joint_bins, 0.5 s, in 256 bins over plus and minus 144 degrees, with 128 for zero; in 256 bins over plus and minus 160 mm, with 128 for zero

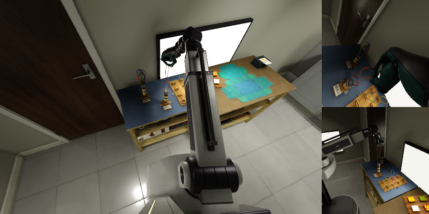R joints 2 108 82 29 -84 -48, 642 76 404, 0 1 -100, 65 76 1, 0, tips 17 39 104, 20 53 102, 7 34 79, -8 30 71, -17 31 63. Torso joints 705. Base. Camera 24 166 892, 55 -4 -84, -8 -100 0

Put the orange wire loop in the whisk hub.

128 124 121 126 131 131 0 128 128 128 128 128 128 128 128 128 128 128 128 128 128 128 128 128 128 128
